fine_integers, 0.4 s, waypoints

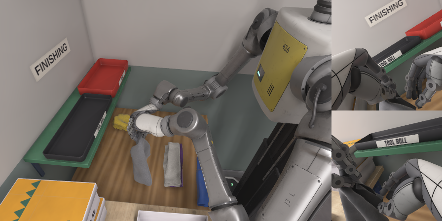R 563 69 278, -6 76 -64, 100 7 0, 13, tips 16 36 134, 25 65 135, 6 66 135, -11 66 131. L 551 112 352, 37 -19 -91, -91 13 -40, 0, tips 17 -41 135, 26 -53 135, 7 -54 137, -11 -51 131. Base. Camera 437 574 885, 3 -75 -66, -100 -8 4
56292,6930,27783,-16302,-17499,-7581,1347,1610,3571,13422,2469,6527,13532,649,6551,13503,-1108,6629,13120,55133,11214,35216,-18816,22284,-5861,0,1681,-4082,13550,2609,-5290,13536,662,-5398,13681,-1122,-5131,13127,0,0,0

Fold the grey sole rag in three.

56330,8677,26353,-16313,-17500,-7601,1350,1611,3550,13472,2467,6534,13532,650,6544,13505,-1111,6690,13122,55134,11236,35219,-18815,22285,-5858,0,1991,-6334,12736,2245,-4231,13144,591,-4595,13277,-1122,-5167,13115,0,1,-1
